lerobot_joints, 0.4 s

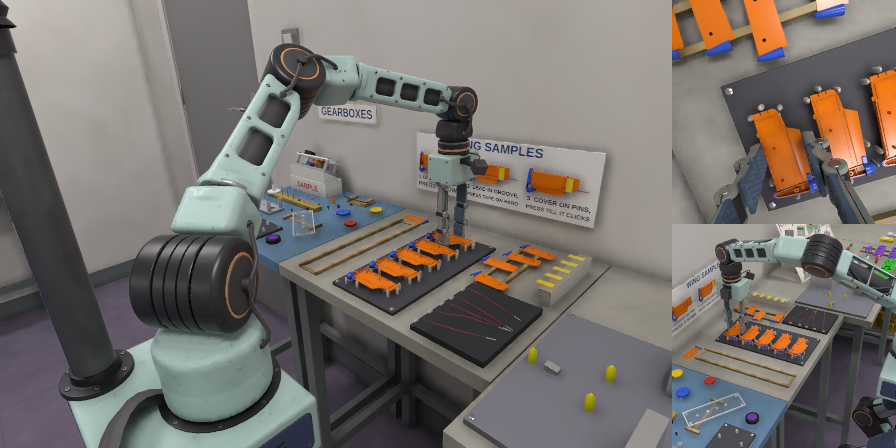R joints -36 56 -55 71 44 74 76, 632 73 28, 0 -1 -100, -100 6 0, 42. Torso joints 207. Base. Camera -116 -423 423, 59 71 -38, 75 -66 -7
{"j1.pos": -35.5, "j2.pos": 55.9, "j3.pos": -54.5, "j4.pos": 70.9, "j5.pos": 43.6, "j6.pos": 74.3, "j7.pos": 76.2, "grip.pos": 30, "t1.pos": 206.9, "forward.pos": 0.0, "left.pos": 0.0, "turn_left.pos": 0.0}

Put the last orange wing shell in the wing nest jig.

{"j1.pos": -35.7, "j2.pos": 56.0, "j3.pos": -55.0, "j4.pos": 71.1, "j5.pos": 44.0, "j6.pos": 74.3, "j7.pos": 75.9, "grip.pos": 36, "t1.pos": 205.5, "forward.pos": -0.2, "left.pos": 0.2, "turn_left.pos": 0.0}
